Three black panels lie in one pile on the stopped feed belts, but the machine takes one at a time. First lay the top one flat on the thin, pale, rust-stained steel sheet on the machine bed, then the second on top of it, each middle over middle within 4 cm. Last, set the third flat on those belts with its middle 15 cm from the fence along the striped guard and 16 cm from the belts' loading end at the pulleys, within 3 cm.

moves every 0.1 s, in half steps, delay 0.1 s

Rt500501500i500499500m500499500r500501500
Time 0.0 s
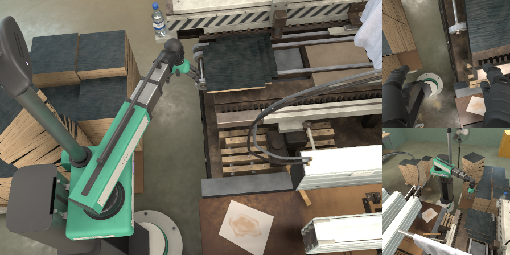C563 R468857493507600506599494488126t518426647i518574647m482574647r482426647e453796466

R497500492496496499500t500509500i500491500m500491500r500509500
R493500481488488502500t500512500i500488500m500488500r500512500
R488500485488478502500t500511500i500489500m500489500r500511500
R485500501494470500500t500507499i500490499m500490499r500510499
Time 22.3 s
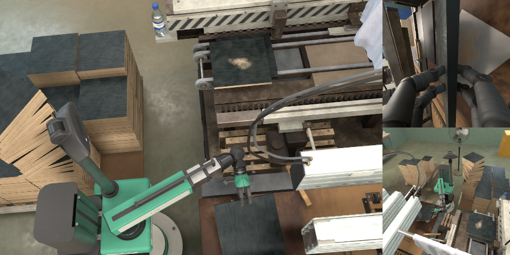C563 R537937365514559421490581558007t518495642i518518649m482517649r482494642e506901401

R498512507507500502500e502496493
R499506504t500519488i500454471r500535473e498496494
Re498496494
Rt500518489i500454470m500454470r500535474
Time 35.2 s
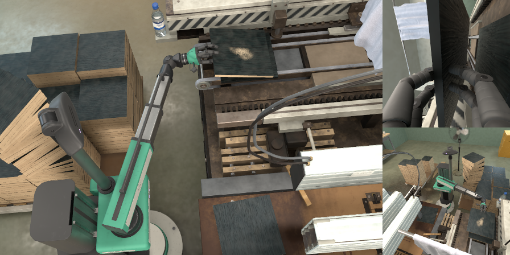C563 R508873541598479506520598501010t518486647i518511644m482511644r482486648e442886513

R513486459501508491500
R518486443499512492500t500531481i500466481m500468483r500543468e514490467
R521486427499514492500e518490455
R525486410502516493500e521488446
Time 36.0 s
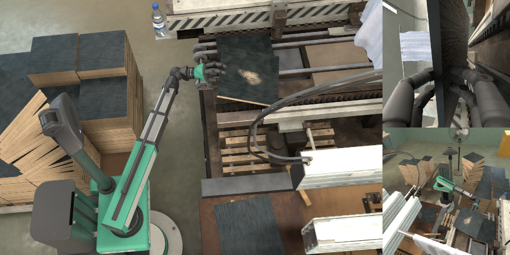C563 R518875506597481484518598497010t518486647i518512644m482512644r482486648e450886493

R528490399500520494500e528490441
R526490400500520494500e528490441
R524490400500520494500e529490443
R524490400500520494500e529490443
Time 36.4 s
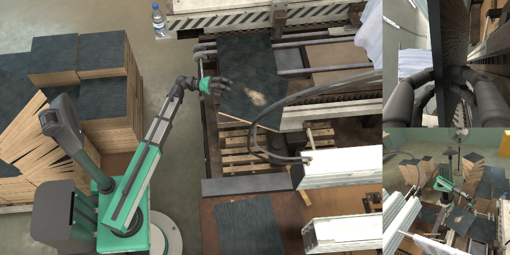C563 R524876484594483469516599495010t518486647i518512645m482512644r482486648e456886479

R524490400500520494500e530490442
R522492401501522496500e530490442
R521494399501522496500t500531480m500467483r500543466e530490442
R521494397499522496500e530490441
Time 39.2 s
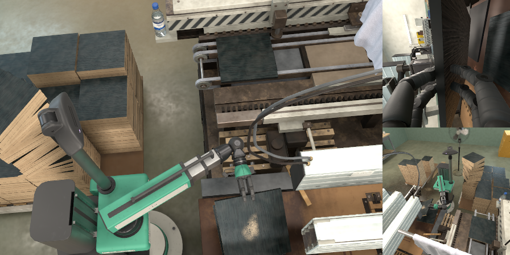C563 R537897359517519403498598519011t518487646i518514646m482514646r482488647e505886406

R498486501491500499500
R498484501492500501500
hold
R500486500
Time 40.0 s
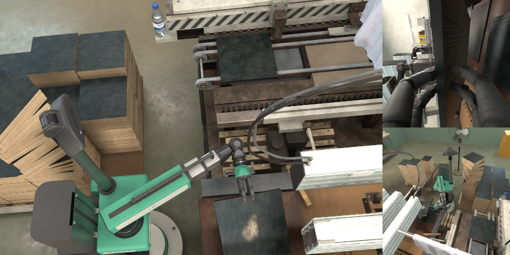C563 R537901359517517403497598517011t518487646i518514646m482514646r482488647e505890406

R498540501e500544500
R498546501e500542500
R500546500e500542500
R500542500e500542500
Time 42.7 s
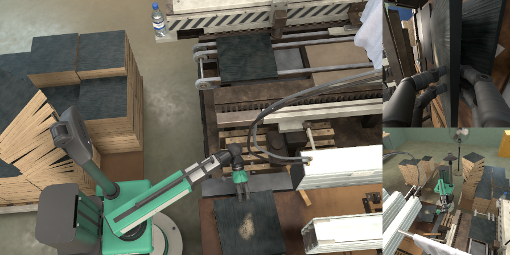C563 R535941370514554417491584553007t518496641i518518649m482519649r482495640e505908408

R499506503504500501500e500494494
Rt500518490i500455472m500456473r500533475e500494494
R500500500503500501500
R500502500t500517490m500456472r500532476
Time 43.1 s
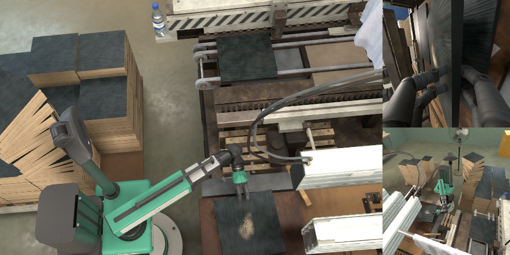C563 R535942370514556418490583555006t518496641i518519649m482519649r482495640e505907408

hold
R500502500502500499500t500516491i500455471r500532477
Rt500515492i500457473m500457474r500530479
R499510503504500501500t500508496i500477490m500477490r500516491
R498516505510500503500t500500499i500500501m500500501r500501500
R499520504513500502500t500498500i500501500m500501500r500498500
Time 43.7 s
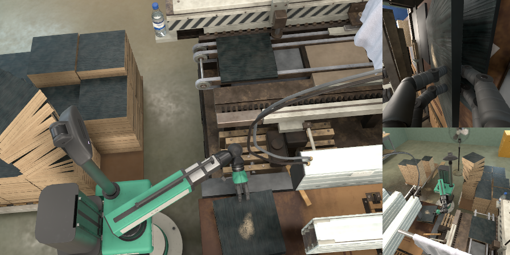C563 R535943371514557419490582557007t518496641i518520650m482520649r482495640e505907407

R498522501515500501500t500496501i500501499m500501499r500496501
R499524498514500504500t500495501i500501498m500501498r500495501
R501524497514500504500t500488503i500507497m500505497r500488503
R500522500516500503500t500478504i500513496m500512496r500477505
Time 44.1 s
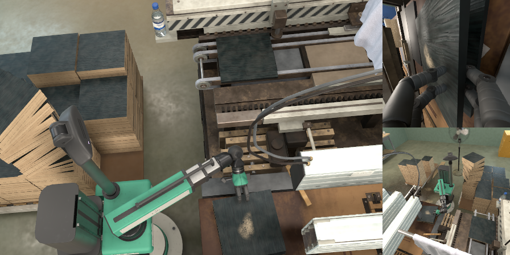C563 R535948371512566426489575565019t518491641i518526650m482526649r482492641e505907403

R500522500513500502500t500480504i500511496m500510496
R500518500513500502500t500486503i500506496r500486503
R499516503511500502500i500501497m500500498r500493501
R498512507509500501500i500497499m500497499r500496501
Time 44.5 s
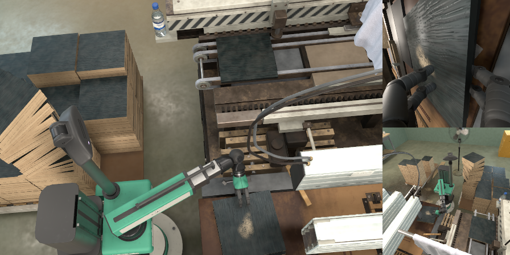C563 R535952371511573433488568572054t518469646i518540645m482539646r482470646e506907400

R499512509509500501500t500499500i500495499m500495499
R497508510t500499500i500494500m500494500
R498504511504500501500i500493500m500493500
R498502511i500493501m500493500
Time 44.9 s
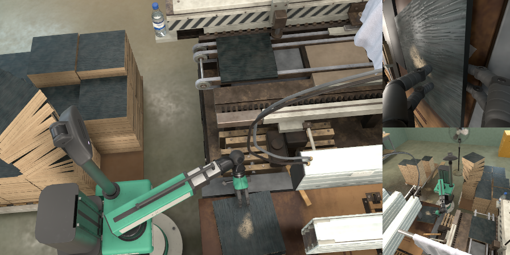C563 R534954373511576436488565575054t518468647i518538645m482538645r482468647e506907401

R496502514i500493501m500493500
R497500516i500494500
R498498513i500494500m500493500
R499500509500500500500i500498500m500498500
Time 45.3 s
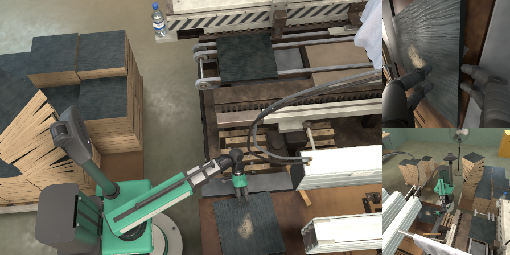C563 R534954376511576436487565575048t518467647i518532646m482532646r482468647e505907403

Ri500502501m500502501
hold
hold
R500498500
R500490500e500490500
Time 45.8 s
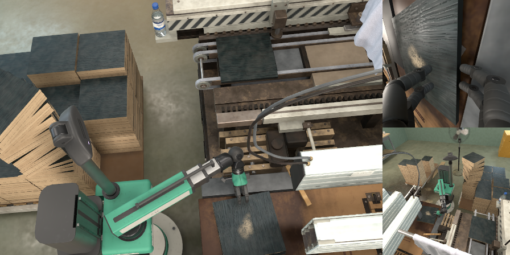C563 R534954377511576436487565575049t518467647i518532647m482532647r482468647e505907404

R500476500e500476500
R500462500e500464500
R500450500e499458504
R500444500e500456506
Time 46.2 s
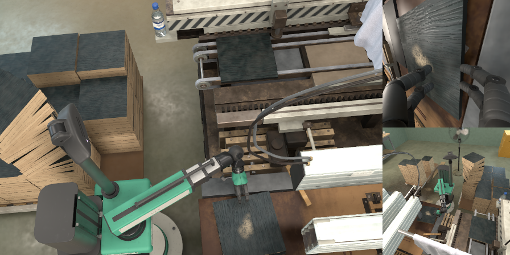C563 R534948377511576436487565575049t518467647i518533647m482532647r482468647e505900404

R500448500e499458504
R500448500e499458503
R500450500e500458500
R500452500e500458500
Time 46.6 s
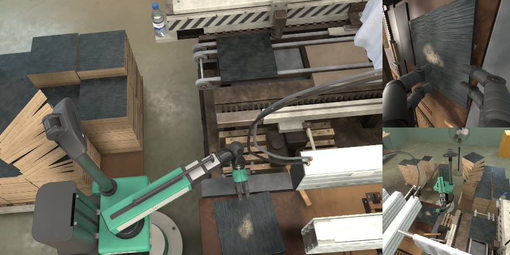C563 R534937377511575435488566574049t518467647i518533647m482532647r482468647e505890404

R500454500e500458500
R500462500e501458496
R500476500e501472496
hold
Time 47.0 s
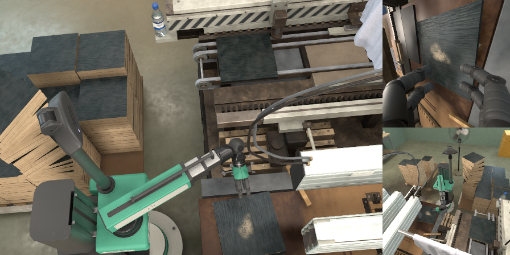C563 R534928377511576436487565575049t518467647i518533647m482532647r482468647e505881404

R500502500
hold
hold
R496492512494494500500t500504500i500495500m500496500r500504500
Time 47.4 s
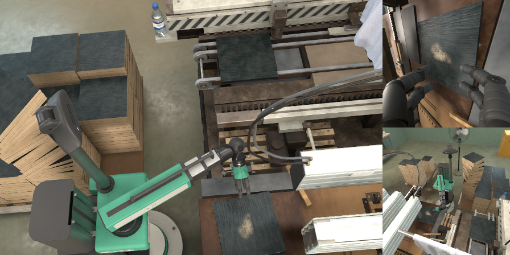C563 R534928377511576436487565575049t518467647i518533647m482532647r482468647e505881403

R492482524487488498500t500505500m500495500r500505500
R486470539479484495500t500505500i500495500m500495500r500505500
R483462548474480492500t500504499i500495499m500495499r500505499
R482456555473478490500t500513497i500482495m500482495r500518495
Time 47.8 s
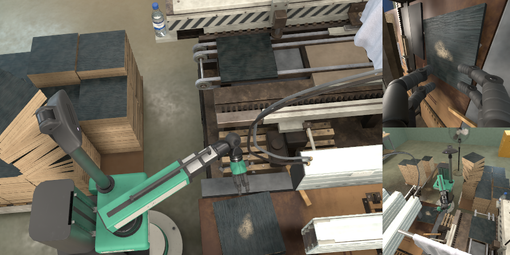C563 R532923383519568429482573565039t518473647i518528647m482528647r482472647e498881414

R482454557473476490500t500504499i500494499m500494499r500506499
R482452562473476489500t500497501i500503501m500503501r500497501
R482450564474478488500
R482448568474478486500t500496501
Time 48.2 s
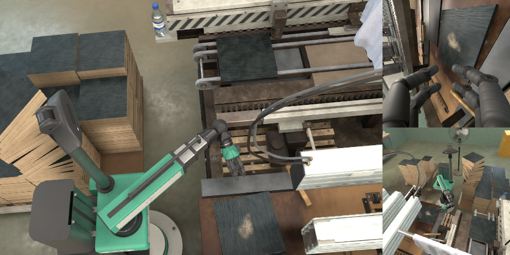C563 R528912396538550422478587545030t518476646i518522646m482522646r482478646e485881429

R481446573474478486500
R478446576476478485500
R478446580477476483500i500501500
R477446585479476482500
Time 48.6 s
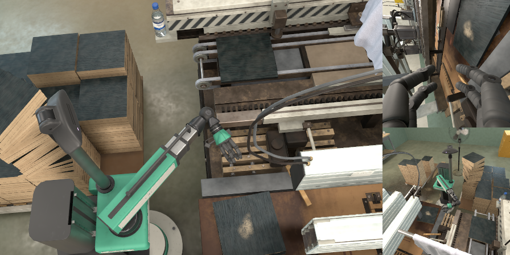C563 R524900413556530423482595524035t518474647i518525646m482525646r482475646e473881442

R477450589481478483500
R476454593484478485500
R477458595484478485500
R477462595486478486500
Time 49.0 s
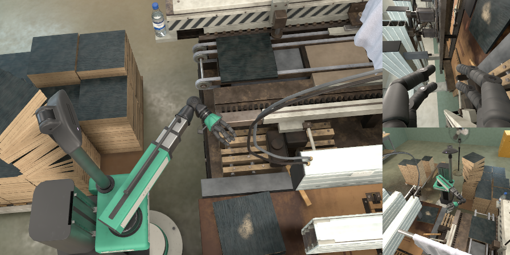C563 R520889434571512431492599509036t518474647i518526646m482526646r482474646e462881456

R475466596489478487500
R475472596492478488500
R475478598495478491500
R474482600495478493500
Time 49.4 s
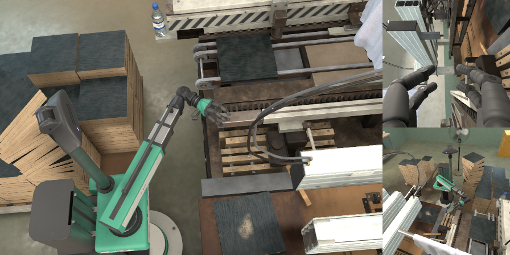C563 R514882456583500444500600500036t518474647i518526646m482526646r482474646e452881470

R472486601496480495500
R474490600498478494500
R474494600499478496500
R472496601499478498500
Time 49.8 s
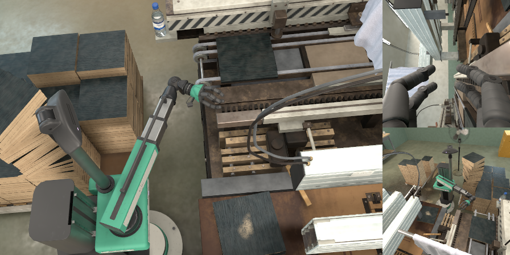C563 R509879479591496458504600499036t518474647i518526646m482526646r482474646e444881483

R473498603500478500500
R474500600500478500500
R473504603501478502500
R474508600499478504500
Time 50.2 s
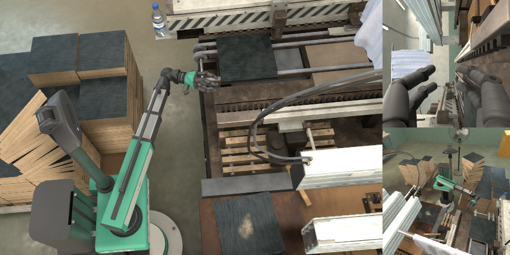C563 R503879503596496474504600499036t518474647i518526646m482526646r482474646e436881497

R474510600499478504500
R476516600501480508500
R476524600502480512500
R480532594502480516500
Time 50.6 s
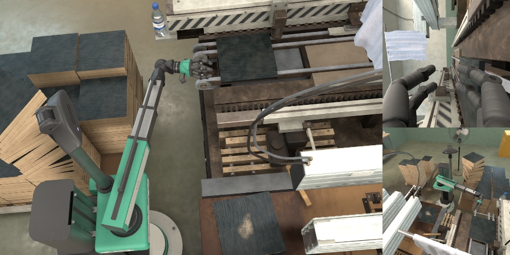C563 R498882526599501489499600500036t518474647i518526646m482526646r482474646e431881510

R482542591501480521500
R490550586500480523500
R500552577499484526500
R523552547499490526500
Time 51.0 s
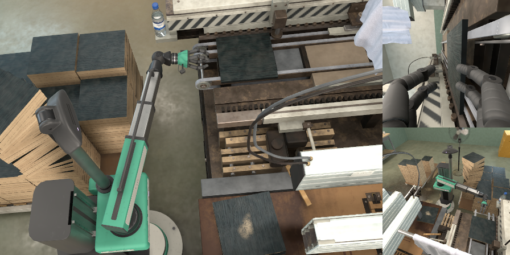C563 R495892547599517503483599499036t518474647i518526646m482526646r482474646e430881521

R547550519500496523500
R559536504500498519500
R559522504500498513500
R560510502498500507500
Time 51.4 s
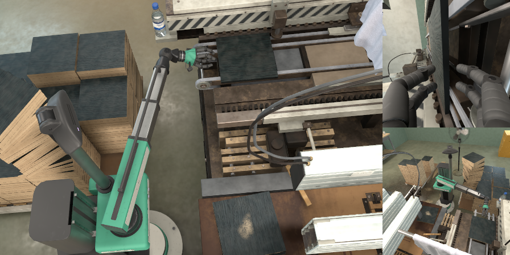C563 R505901552595532506468595498036t518474647i518526646m482526646r482474646e442881523

R554508504
R541502502
R528500501
R515500501
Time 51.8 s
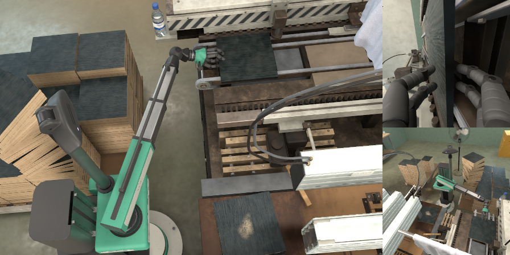C563 R516902552594534506466594498036t518474647i518526646m482526646r482474646e451881524

hold
hold
Rt500504500i500496500m500496500r500503500
Rt500505500i500495500r500504500
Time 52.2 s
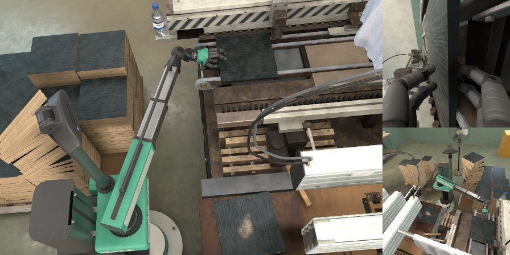C563 R517902552594534506466594498035t518475647i518525646m482525646r482475646e452881524

Rt500505500m500496500
Rt500505500i500495500m500496500r500504500
Rt500505500i500495500m500496500r500504500
Rt500505500i500495500m500496500r500504500
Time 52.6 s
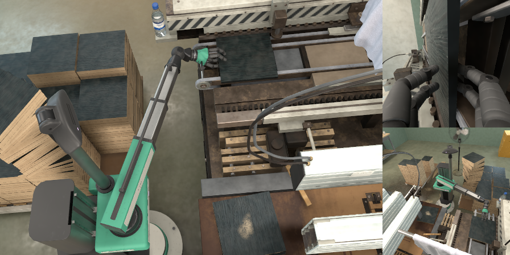C563 R517902552594534506466594498022t518482647i518519646m482520646r482480646e452881524

Rt500505500i500495500m500496500r500504500
Rt500505500i500495500m500496500r500504500
Rt500505500i500495500m500496500r500504500
Rt500499500i500500499m500496501r500504501
